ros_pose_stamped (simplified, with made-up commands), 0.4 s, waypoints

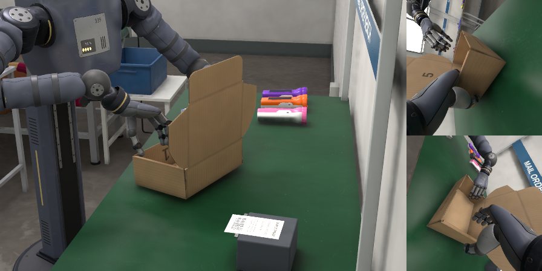R 495 -157 891, 38 3 -92, 12 99 8, 62, tips 14 8 124, 21 85 126, 4 85 125, -13 86 122, -28 88 109. L 537 99 797, 53 -15 -84, 9 99 -13, 20, tips 15 -43 124, 21 -79 125, 4 -77 125, -13 -74 122, -28 -76 110. Base. Camera 1456 -1183 1478, -57 73 -37, 79 61 -1
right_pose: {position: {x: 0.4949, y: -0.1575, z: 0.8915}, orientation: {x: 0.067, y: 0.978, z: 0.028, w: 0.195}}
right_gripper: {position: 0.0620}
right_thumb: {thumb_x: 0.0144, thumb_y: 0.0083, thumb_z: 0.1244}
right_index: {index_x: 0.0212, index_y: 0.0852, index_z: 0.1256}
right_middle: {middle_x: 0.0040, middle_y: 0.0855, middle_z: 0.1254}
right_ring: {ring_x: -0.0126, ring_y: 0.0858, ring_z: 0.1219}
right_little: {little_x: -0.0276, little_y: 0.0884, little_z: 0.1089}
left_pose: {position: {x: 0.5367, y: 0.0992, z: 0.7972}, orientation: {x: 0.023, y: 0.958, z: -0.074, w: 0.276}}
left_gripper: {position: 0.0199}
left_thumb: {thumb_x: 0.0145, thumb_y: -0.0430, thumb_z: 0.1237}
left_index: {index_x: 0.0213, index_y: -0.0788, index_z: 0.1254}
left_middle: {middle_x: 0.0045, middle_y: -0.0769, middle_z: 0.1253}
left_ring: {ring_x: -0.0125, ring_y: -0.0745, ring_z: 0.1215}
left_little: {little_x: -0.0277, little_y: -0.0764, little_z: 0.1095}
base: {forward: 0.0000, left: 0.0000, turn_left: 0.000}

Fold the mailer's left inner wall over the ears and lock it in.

right_pose: {position: {x: 0.4948, y: -0.1575, z: 0.8914}, orientation: {x: 0.067, y: 0.978, z: 0.028, w: 0.195}}
right_gripper: {position: 0.0622}
right_thumb: {thumb_x: 0.0145, thumb_y: 0.0084, thumb_z: 0.1244}
right_index: {index_x: 0.0212, index_y: 0.0850, index_z: 0.1256}
right_middle: {middle_x: 0.0040, middle_y: 0.0853, middle_z: 0.1254}
right_ring: {ring_x: -0.0125, ring_y: 0.0859, ring_z: 0.1220}
left_pose: {position: {x: 0.5372, y: 0.0934, z: 0.7959}, orientation: {x: 0.010, y: 0.954, z: -0.118, w: 0.277}}
left_gripper: {position: 0.0236}
left_thumb: {thumb_x: 0.0142, thumb_y: -0.0405, thumb_z: 0.1235}
left_index: {index_x: 0.0213, index_y: -0.0813, index_z: 0.1254}
left_middle: {middle_x: 0.0043, middle_y: -0.0796, middle_z: 0.1254}
left_ring: {ring_x: -0.0125, ring_y: -0.0773, ring_z: 0.1217}
left_little: {little_x: -0.0277, little_y: -0.0789, little_z: 0.1095}
